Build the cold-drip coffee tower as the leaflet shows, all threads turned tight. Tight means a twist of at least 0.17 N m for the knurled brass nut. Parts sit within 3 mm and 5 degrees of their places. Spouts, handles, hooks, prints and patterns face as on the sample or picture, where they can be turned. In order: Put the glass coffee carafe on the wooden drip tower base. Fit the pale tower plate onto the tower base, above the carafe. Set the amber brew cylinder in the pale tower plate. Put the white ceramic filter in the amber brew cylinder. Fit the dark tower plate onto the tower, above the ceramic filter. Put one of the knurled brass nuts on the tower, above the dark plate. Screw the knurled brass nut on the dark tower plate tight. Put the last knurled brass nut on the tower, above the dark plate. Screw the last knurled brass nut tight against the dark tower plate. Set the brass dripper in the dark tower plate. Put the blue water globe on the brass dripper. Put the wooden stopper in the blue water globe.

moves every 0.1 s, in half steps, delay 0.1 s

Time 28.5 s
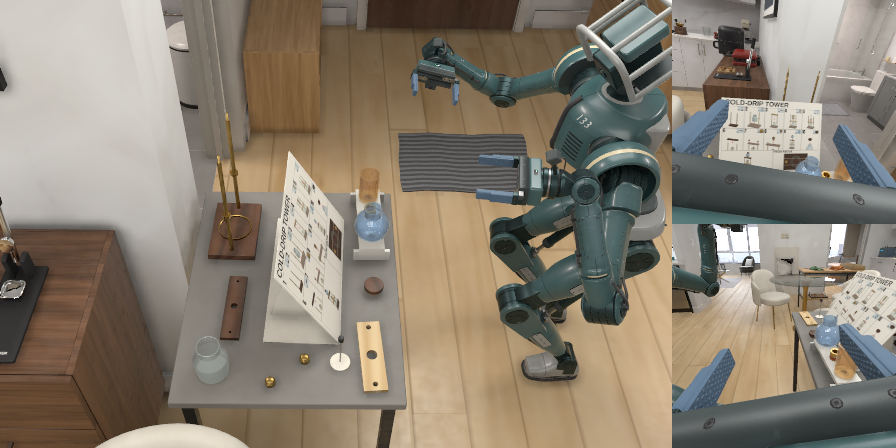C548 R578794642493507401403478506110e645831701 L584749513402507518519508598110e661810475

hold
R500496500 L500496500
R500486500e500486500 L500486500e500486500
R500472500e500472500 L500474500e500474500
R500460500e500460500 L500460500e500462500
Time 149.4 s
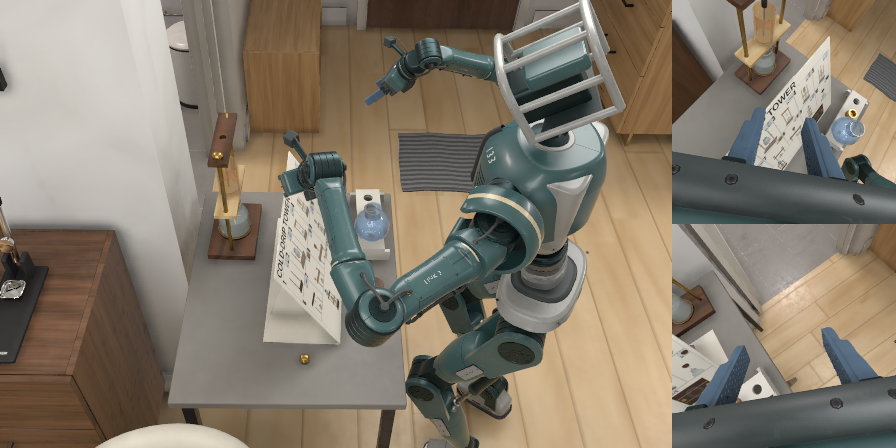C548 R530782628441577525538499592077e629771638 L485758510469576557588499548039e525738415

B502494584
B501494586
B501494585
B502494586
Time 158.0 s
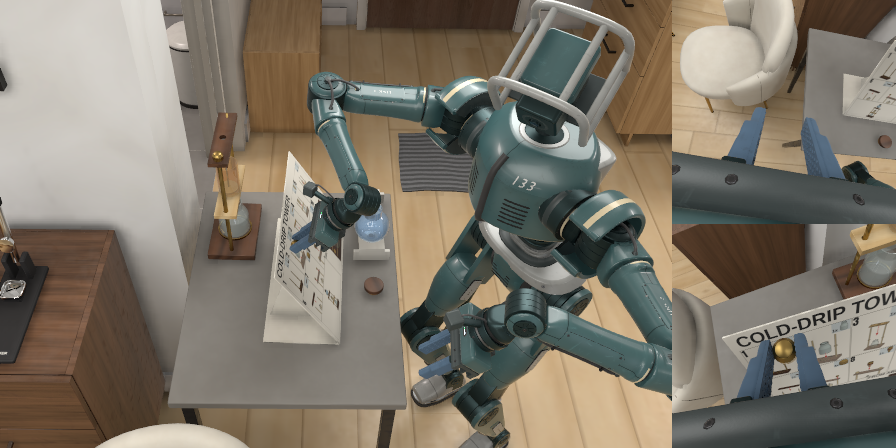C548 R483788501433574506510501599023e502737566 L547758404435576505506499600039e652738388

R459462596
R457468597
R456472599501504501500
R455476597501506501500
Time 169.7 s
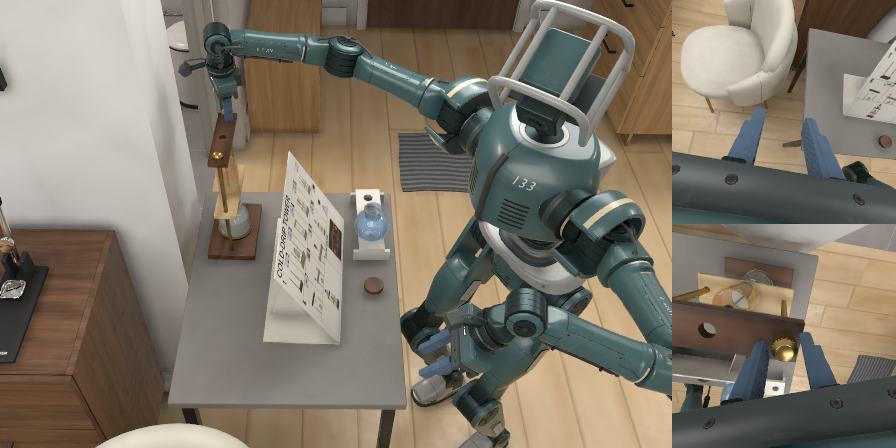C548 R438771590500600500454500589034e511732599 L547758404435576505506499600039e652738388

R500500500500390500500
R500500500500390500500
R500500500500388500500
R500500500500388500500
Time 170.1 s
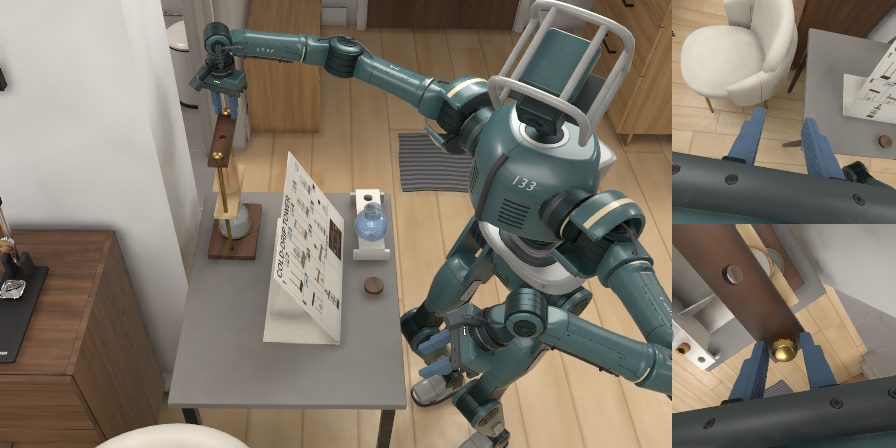C548 R438771590500600500404500528034e511732599 L547758404435576505506499600039e652738388

R500500500500390500500
R500500500501396499500
R500500500501434499500
R500500500500474500500
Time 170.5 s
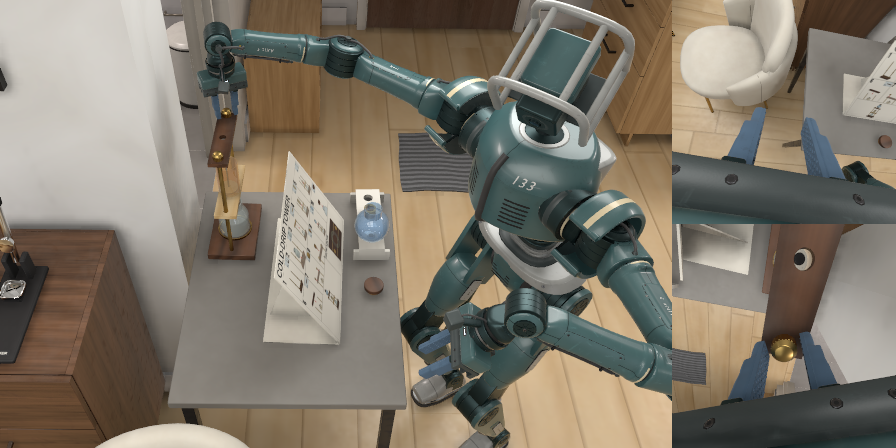C548 R438771590500600500413500451034e511733599 L547758404435576505506499600039e652738388

hold
R500500500500500500466
hold
hold
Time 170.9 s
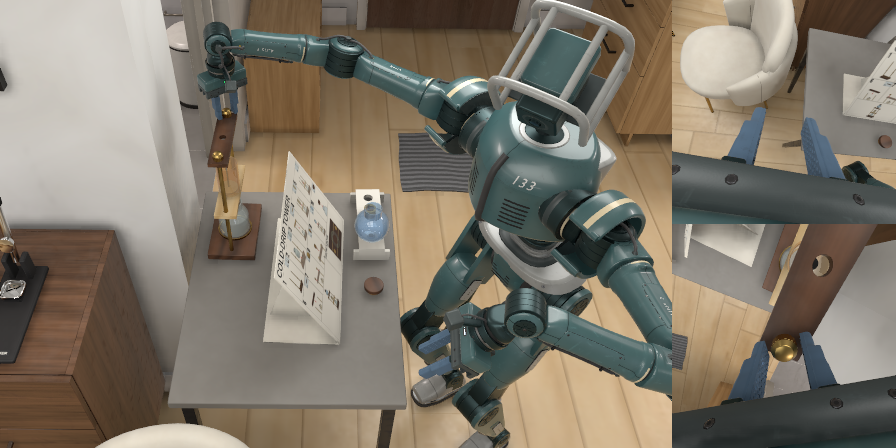C548 R438771590500600500419500441034e511733599 L547758404435576505506499600039e652738388

hold
hold
hold
hold
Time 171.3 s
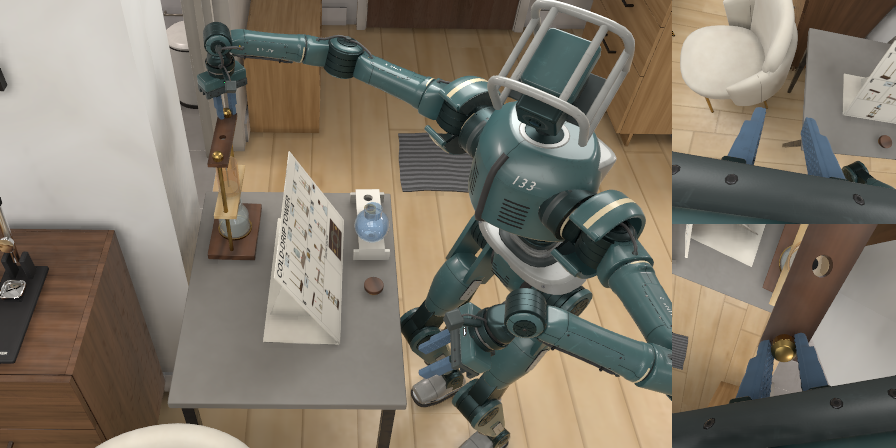C548 R438771590500600500419500441023e511733599 L547758404435576505506499600039e652738388

hold
R499500501500546500500e501492499
R499500501500590500500
R500500500500610500500
R500500500500612500500
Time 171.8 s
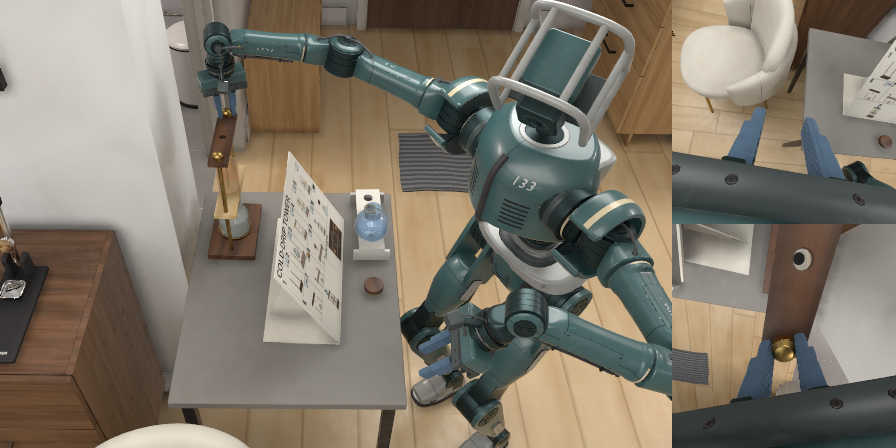C548 R438771590500600500405500469023e511732598 L547758404435576505506499600039e652738388

R500500500500612500500
R500500500500612500500
R500500500500612500500
R500500500500610500500
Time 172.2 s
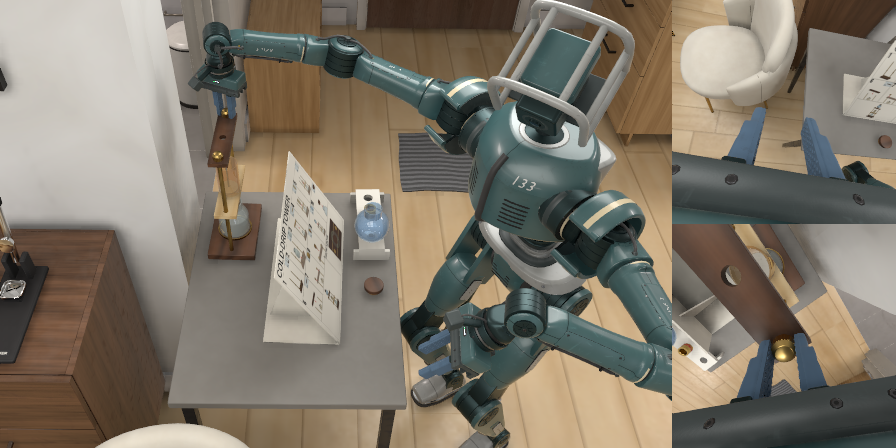C548 R438771590500600500412501548023e511732598 L547758404435576505506499600039e652738388

R500500500500612500500
R500500500500612500500
R500500500500612500500
R500500500500612500500
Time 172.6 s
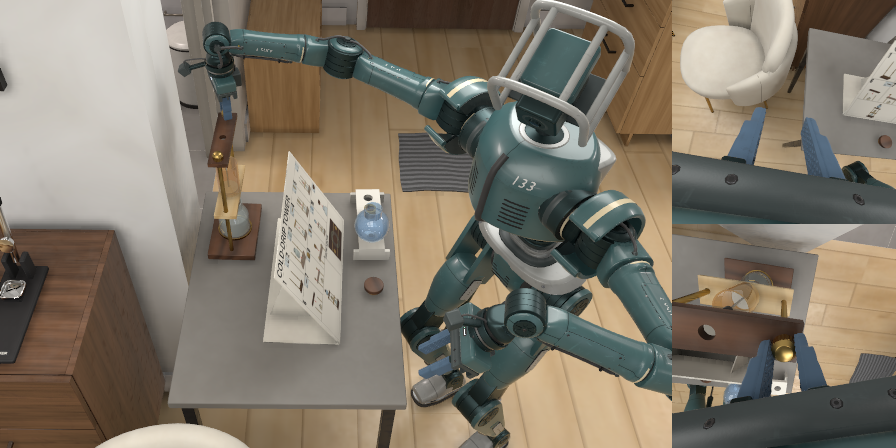C548 R438771590500600499474501597023e511732598 L547758404435576505506499600039e652738388

R500500500500612500500
R501500499501612501500e502494504
R501500499501612501500
R501500499500614500500
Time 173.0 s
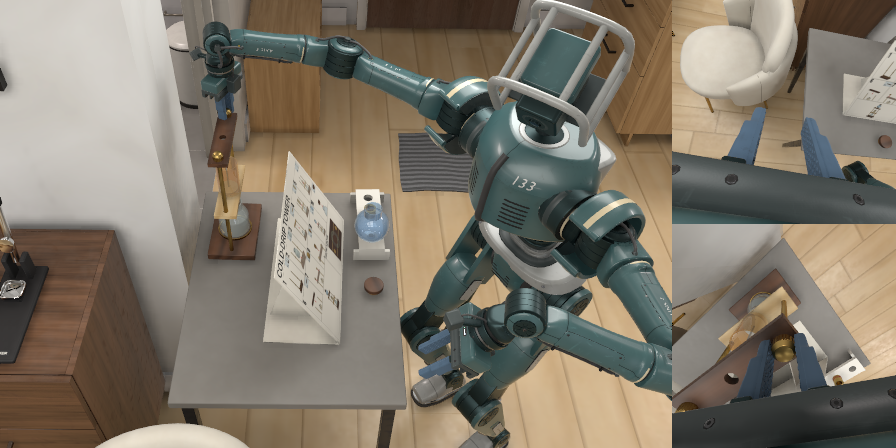C548 R438771591500600499552501585023e511732598 L547758404435576505506499600039e652738388

R501500499500614500500
R501500499500612500500
R501500499499612499500
R501500499500612500500
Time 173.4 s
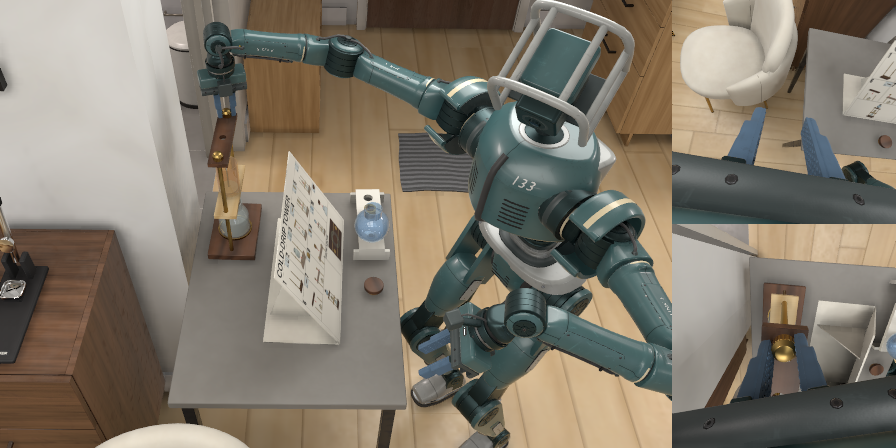C548 R438771591500600500598500520023e511732599 L547758404435576505506499600039e652738388

R500500497500612500500
R499500499500612500500
R499500499499612501500
R499500499499606501511
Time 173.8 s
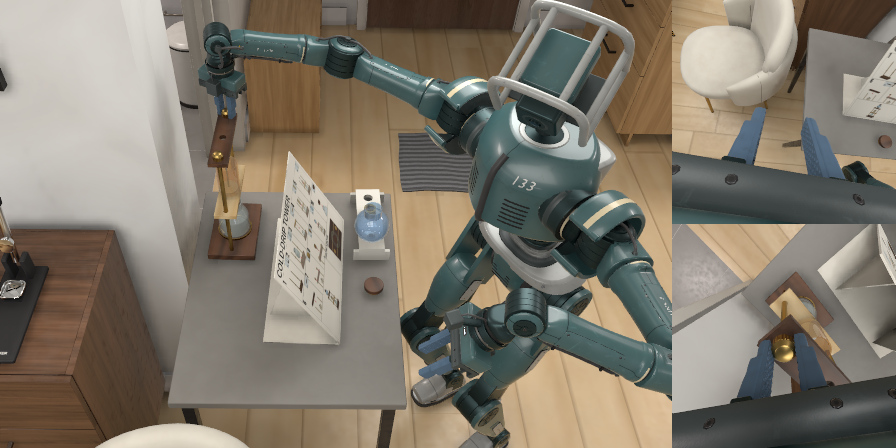C548 R438771591500600500582500443023e511733598 L547758404435576505506499600039e652738388

R499500499500566500500
R500500500500526500500
hold
hold
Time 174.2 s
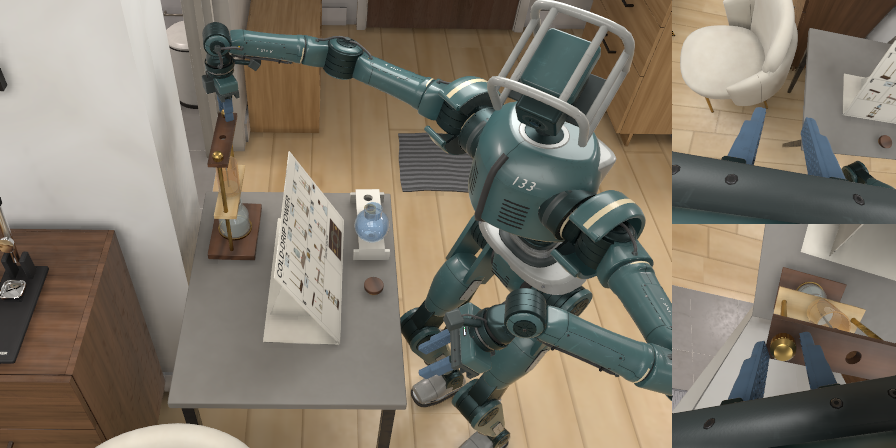C548 R438771590500600500544500410034e511733598 L547758404435576505506499600039e652738388

hold
hold
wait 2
R499500501
hold
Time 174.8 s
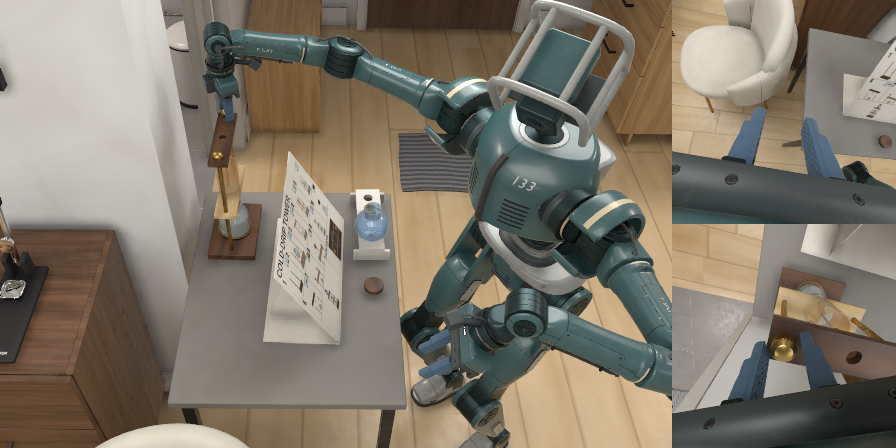C548 R438771590500600499544500410034e511733599 L547758404435576505506499600039e652738388

R500500500
hold
hold
R500500500500456500500
R500500500500410500500e501492501
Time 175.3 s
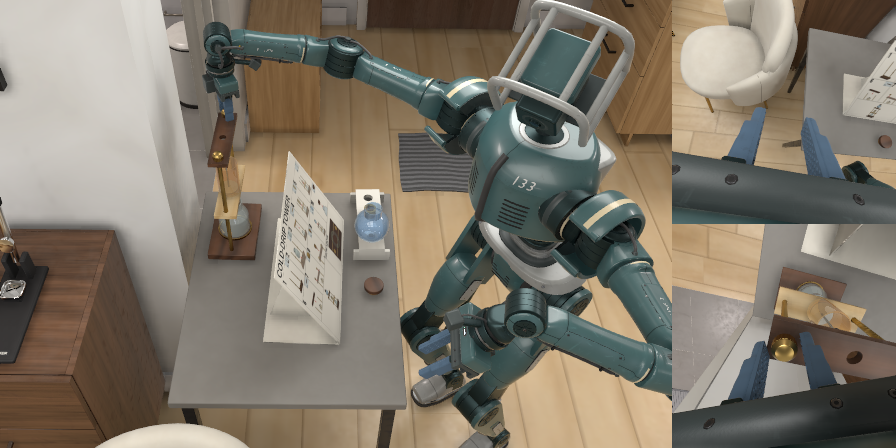C548 R438771591500600499546500411034e511733599 L547758404435576505506499600039e652738388

R500500500500390500500
R500500500500390500500
R500500500500390500500
R500500500500390500500
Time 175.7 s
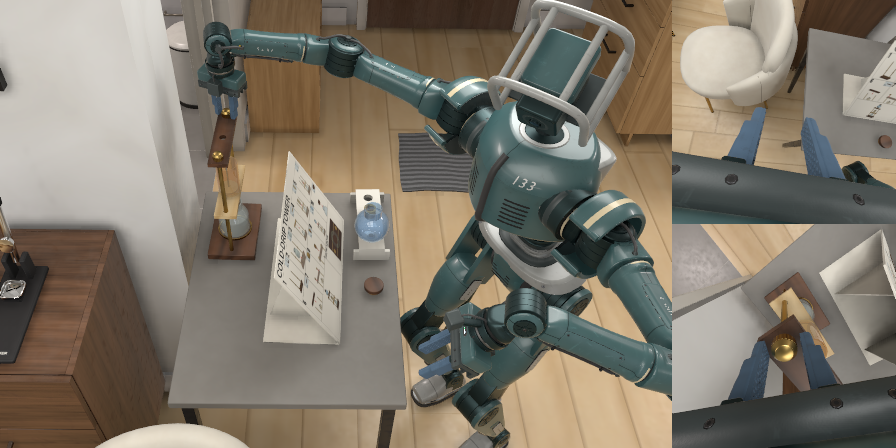C548 R438771591500600499595500470034e511732599 L547758404435576505506499600039e652738388

R501500501500390500500
R501500501500390500500
R500500500500388500500
R500500500500390500500
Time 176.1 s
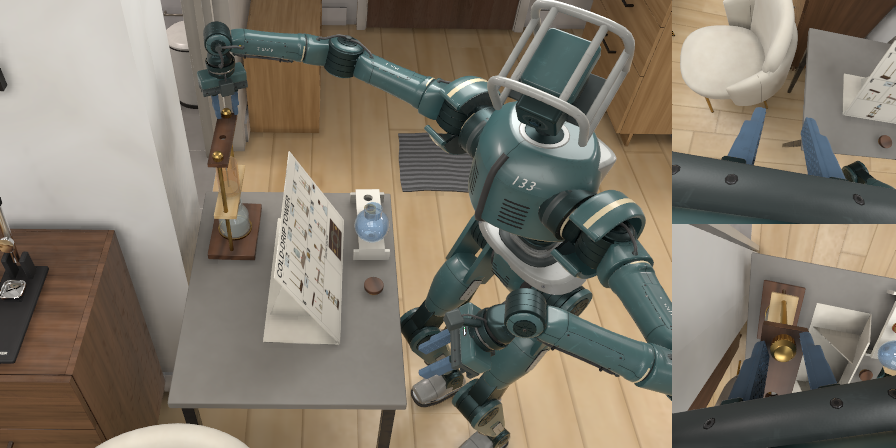C548 R438771591500600499588500548034e511732599 L547758404435576505506499600039e652738388

R500500500500388500500
R500500500500390500500
R499500499500388500500
R499500499500390500500
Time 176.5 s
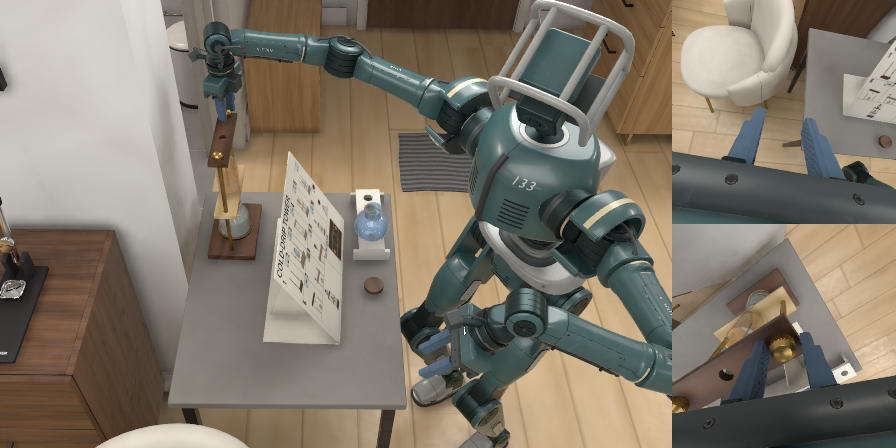C548 R438771591500600499526501597034e511732599 L547758404435576505506499600039e652738388

R500500500500390500500
R500500500500390500500
R500500500500390500500
R500500500500390500500
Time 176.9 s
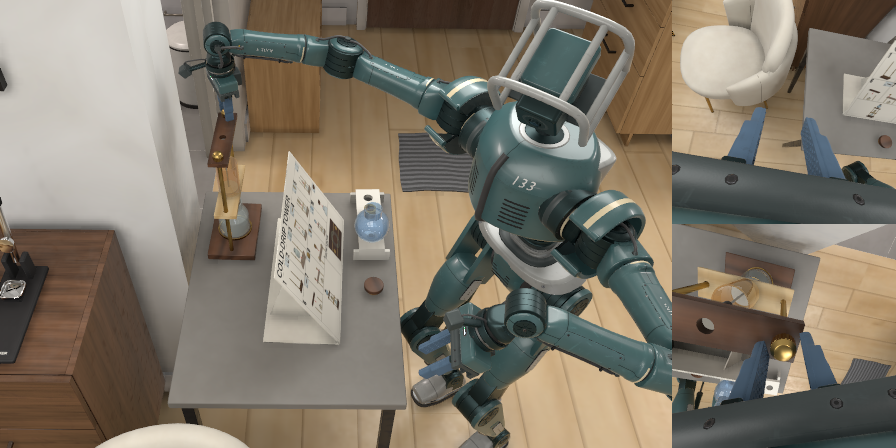C548 R438771591500600500449501586034e511733598 L547758404435576505506499600039e652738388

R500500500500388500500e501494501
R500500500500390500500
R500498500500390500500
R500500500500390500500
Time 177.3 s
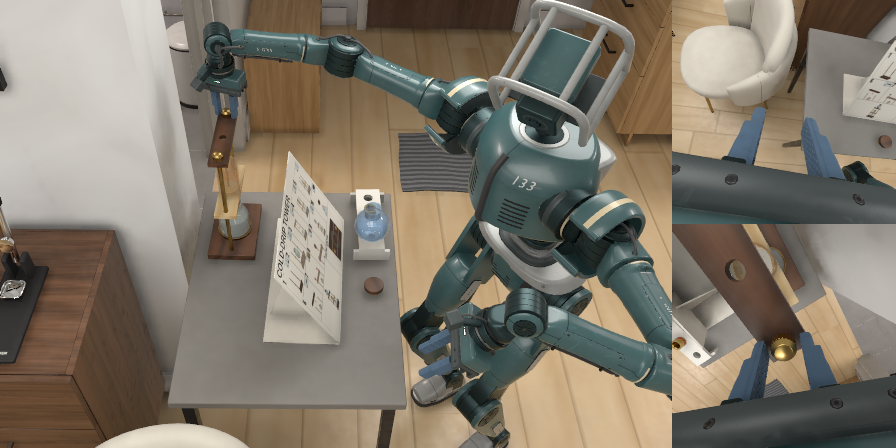C548 R438771590500600500403500523034e511732599 L547758404435576505506499600039e652738388

R500502500499388499500
R500500500499396499500
R500500500500434500500
R500500500500474500500
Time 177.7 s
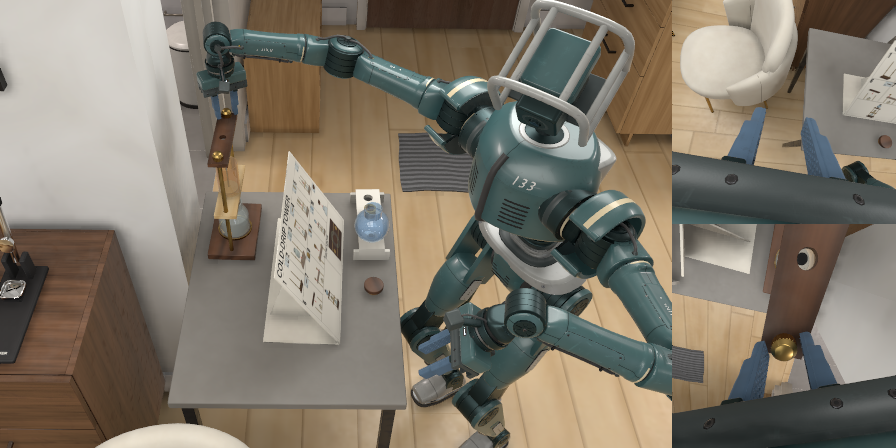C548 R438771591500600499413500450034e511732598 L547758404435576505506499600039e652738388

R500500500500496500500
R500500500500500500466
hold
hold
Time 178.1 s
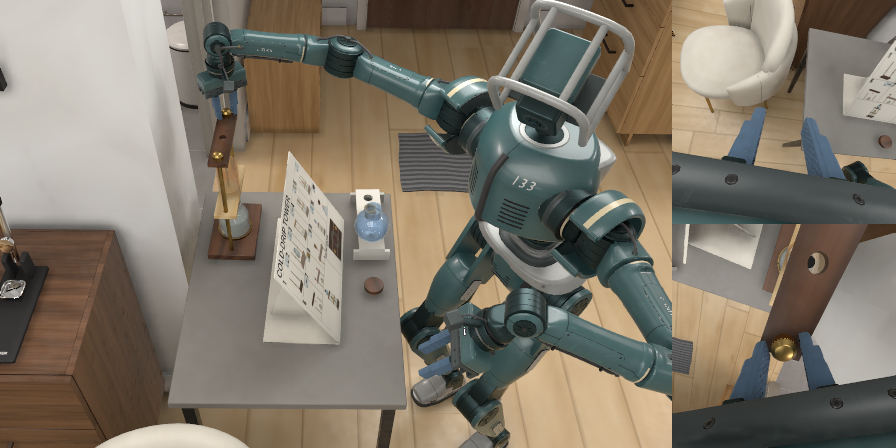C548 R438771591500600499416500446028e511732599 L547758404435576505506499600039e652738388

hold
hold
hold
R500500500500546500500
R500500500500590500500
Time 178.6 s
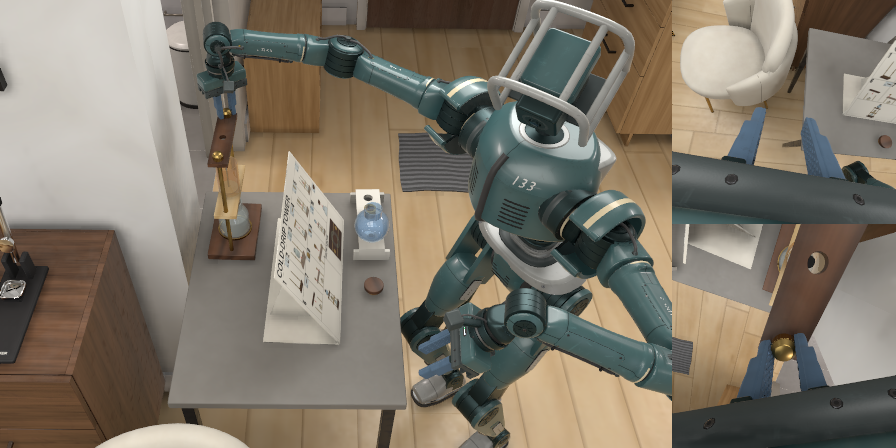C548 R438771590500600499414500448023e511732599 L547758404435576505506499600039e652738388

R500500500500608500500
R500500500500610500500
R500500500500610500500
R499500501500610500500
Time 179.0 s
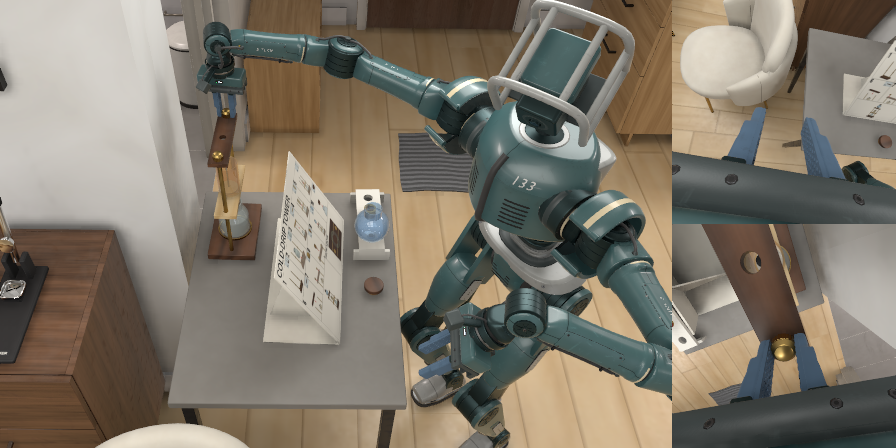C548 R438771591500600499403500524023e511733599 L547758404435576505506499600039e652738388

R499500501500610500500e503494500
R499500501500610500500
R499500501500610500500
R499500501500612500500
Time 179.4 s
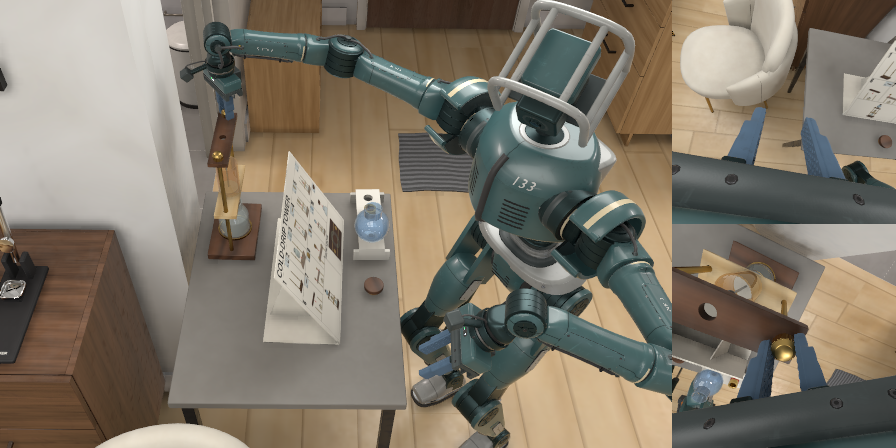C548 R438771590500600499450501586023e511732599 L547758404435576505506499600039e652738388

R499500501500610500500
R499500501500610500500
R499500501500610500500
R499500501500612500500
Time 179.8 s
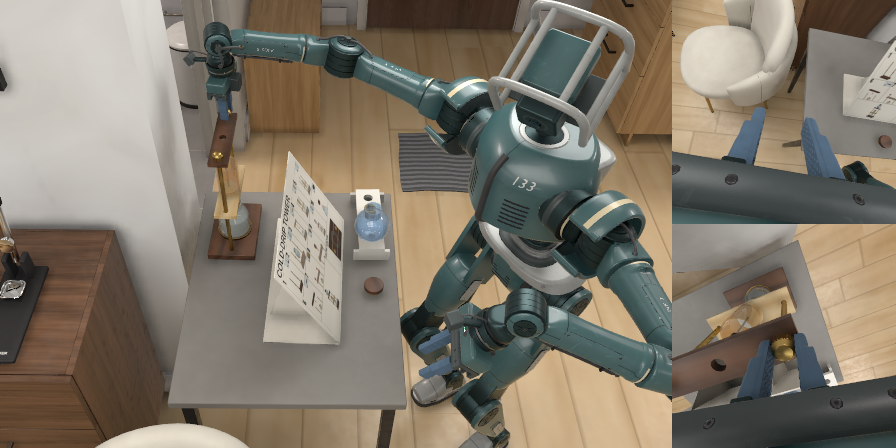C548 R438771590500600499526501597023e511732599 L547758404435576505506499600039e652738388

R499500501500612500500
R499500501500610500500
R500500503500610500500
R500500503500612500500
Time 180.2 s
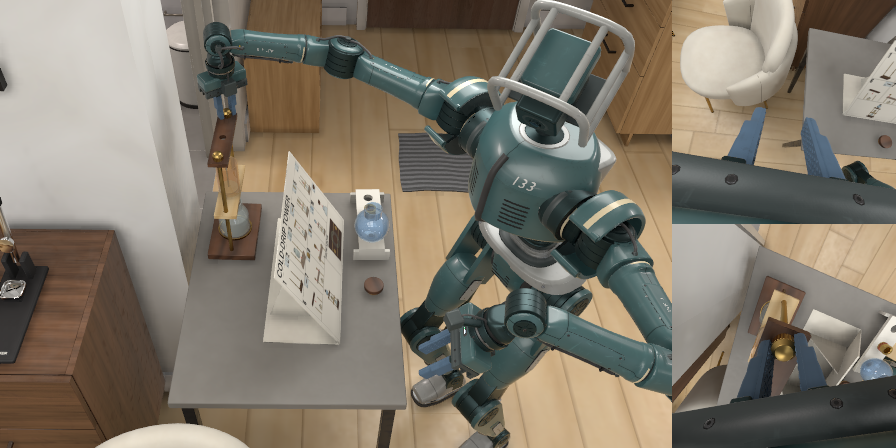C548 R438771590500600499588500548023e511733599 L547758404435576505506499600039e652738388

R500500503500612500500e501496501
R500500503500610500500
R500500503500610500500
R500500503500610500500
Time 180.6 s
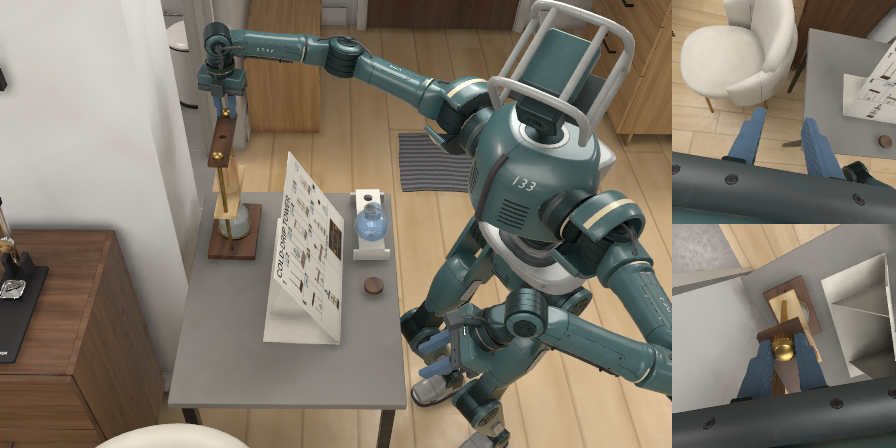C548 R438771590500600499596500470023e511732599 L547758404435576505506499600039e652738388

R500500503500612500500
R500500503500604500511
R500500503500566500500
R500500500500526500500
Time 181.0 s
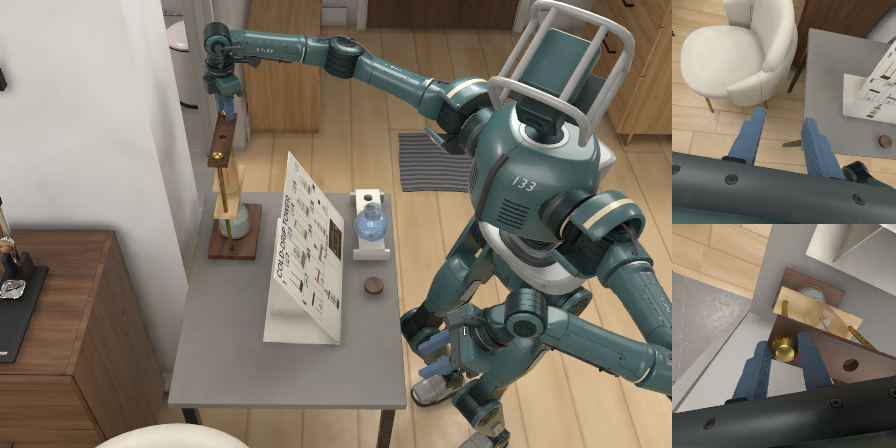C548 R438771591500600499549500413033e511733599 L547758404435576505506499600039e652738388

hold
hold
hold
R500500500500456500500
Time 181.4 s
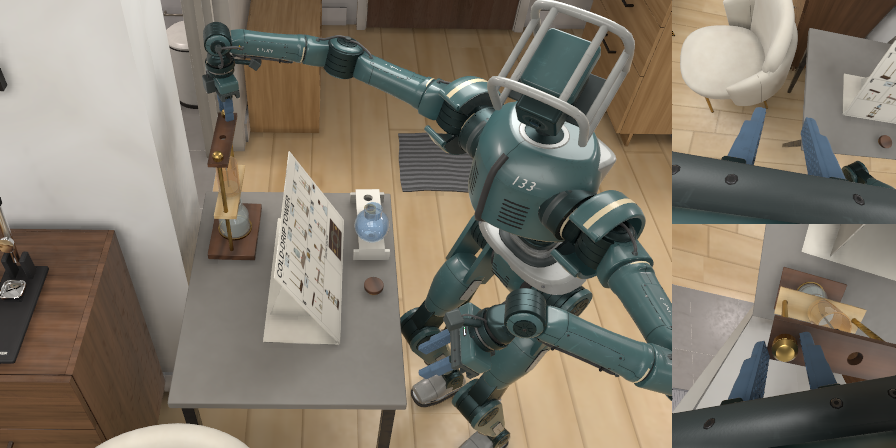C548 R438771591500600500545500411034e511733599 L547758404435576505506499600039e652738388

R500500500500410500500
R500500500500390500500
R500500500500390500500
R500500500500392500500
